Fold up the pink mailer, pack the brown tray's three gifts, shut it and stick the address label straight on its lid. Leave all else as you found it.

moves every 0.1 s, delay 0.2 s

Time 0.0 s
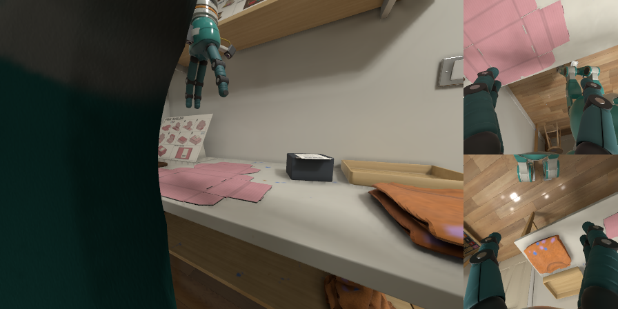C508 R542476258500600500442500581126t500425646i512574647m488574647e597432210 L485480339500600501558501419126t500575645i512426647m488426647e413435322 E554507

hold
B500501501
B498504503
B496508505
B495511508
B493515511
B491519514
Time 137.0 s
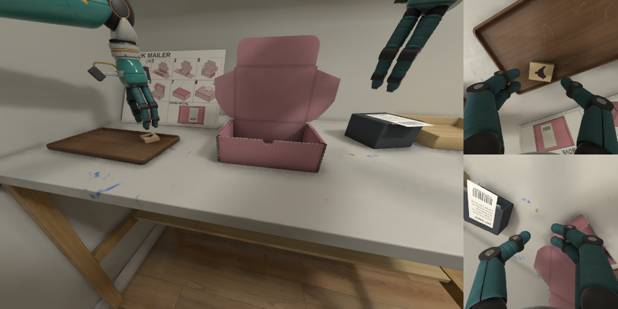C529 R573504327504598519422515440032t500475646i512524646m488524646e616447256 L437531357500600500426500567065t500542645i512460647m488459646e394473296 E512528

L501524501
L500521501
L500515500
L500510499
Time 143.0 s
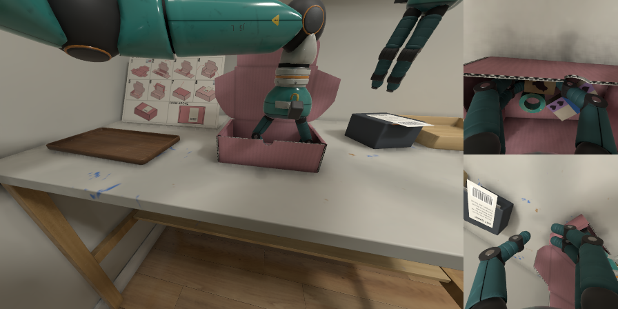C529 R573504327504598519422515440032t500475646i512524646m488524646e616447256 L527544327500600500402500518045t500532645i512470646m488468646e455486307 E512528

Lt500502499i500496500m500496500
Lt500503499i500495500m500495500
Lt500502500i500495501m500495501
Li500494501m500494501
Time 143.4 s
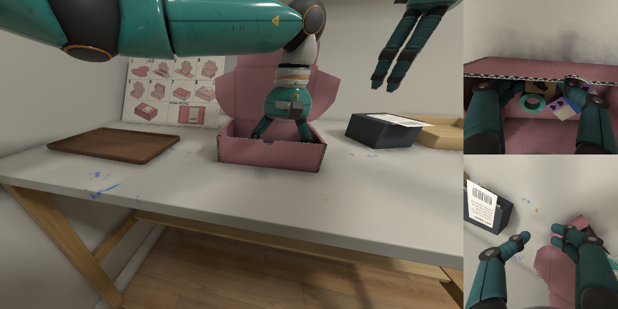C529 R573504327504598519422515440032t500475646i512524646m488524646e616447256 L527544327500600500402500518049t500535645i512469646m488467646e455486307 E512528

hold
Li500494501m500494501
hold
Li500495501m500494501
Li500495501
L500500500m500495500
L500492499m500495500
L501481499i500496500
L501470500i500500499m500503500
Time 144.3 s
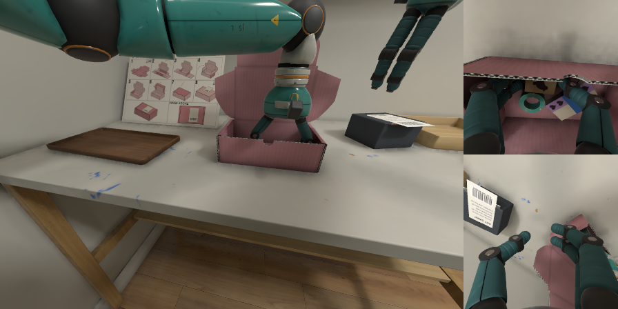C529 R573504327504598519422515440032t500475646i512524646m488524646e616447256 L527543327500600500402500518057t500537645i512464647m488461647e455486307 E512528

L499465500500501500500t500496500i500504499
L496462502500503500500t500489500i500512500m500512500
L492462505500505500500i500512500m500512500
L484471509501510501500t500495500i500510500m500512500
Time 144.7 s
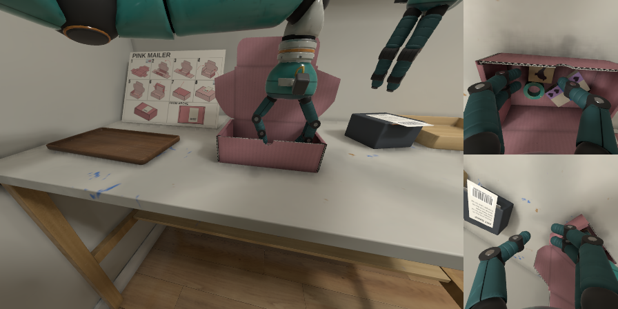C529 R573504327504598519422515440032t500475646i512524646m488524646e616447256 L527532327500600500402500519057t500536645i512462646m488461646e455480308 E512528

L477480513503515501500t500497500m500505500
L473486515503517501500t500499500i500501500m500501500
L473488515503517501500t500495499i500503499m500502499
L473489515503518501500t500499500i500501500m500502500
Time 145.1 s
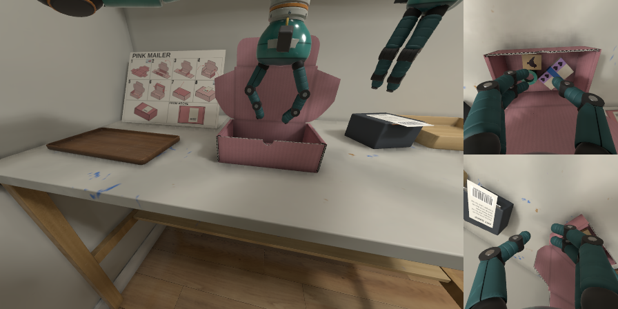C529 R573504327504598519422515440032t500475646i512524646m488524646e616447256 L520519331499600503406498533036t500527645i512474646m488474647e450473310 E512528

L473489516504518501500t500496499i500503499m500503499
L473489516504517501500t500501501i500500501m500501501
R498500501 L473489515503517501500
R491500507500498500500 L473489515503517501500
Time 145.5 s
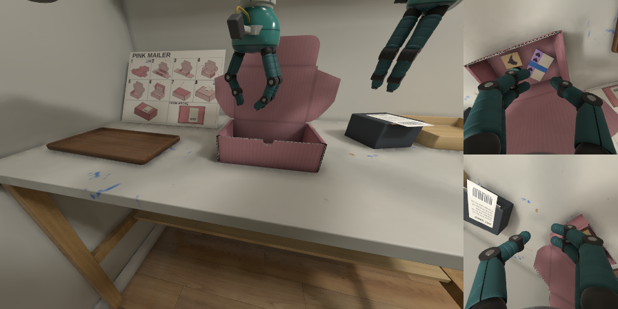C529 R573504327504598519422515440032t500475646i512524646m488524646e616447256 L508514338499600509418495557031t500524645i512476646m488475646e439469311 E512528

R483499514500496499500 L473489515503517501500t500501500
R479499517500496499500 L472489515503517501500
R480499516500496499500 L472489515504517501500
R488500509 L473489515504517501500
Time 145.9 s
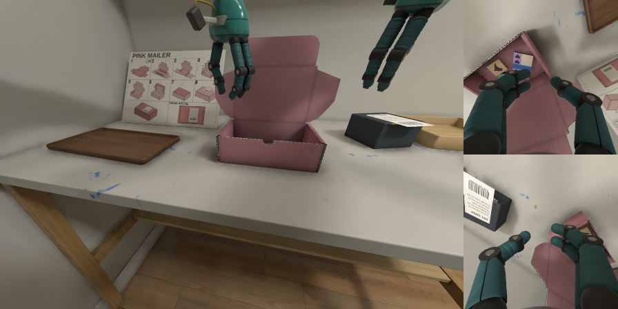C529 R570504329504598519423515438032t500475646i512524646m488524646e613448260 L498510344501599513433490573032t500525646i512476647m488475647e428466310 E512528

L475490514503516501500
R500500500 L485494509502510501500
L495498503
L500500500500501500500
